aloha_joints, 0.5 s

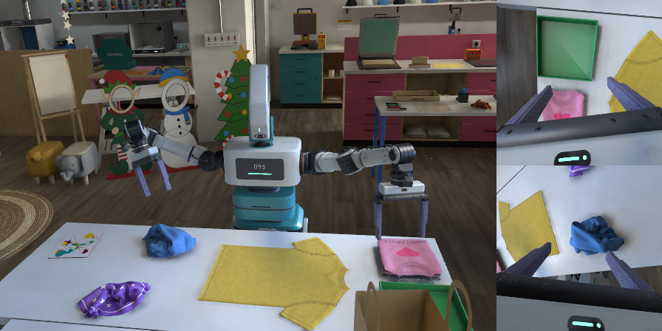R joints 20 109 8 105 131 -93 48, 358 -379 1006, 22 33 -92, -41 -82 -40, 128. L joints 114 26 -121 2 113 -103 -13, 589 511 987, 13 3 -99, 23 -97 0, 128. Torso joints 195. Base. Camera 1930 280 1725, -92 -17 -35, -17 99 -4
[1.997, 0.455, -2.120, 0.027, 1.966, -1.806, -0.222, 1.00, 0.347, 1.904, 0.145, 1.829, 2.288, -1.619, 0.843, 1.00, 0.195, 0.000, 0.000, 0.000]

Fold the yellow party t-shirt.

[1.995, 0.453, -2.120, 0.025, 1.966, -1.806, -0.223, 1.00, 0.745, 1.642, -0.183, 1.909, 2.270, -1.606, 0.989, 1.00, 0.195, 0.000, 0.000, 0.000]
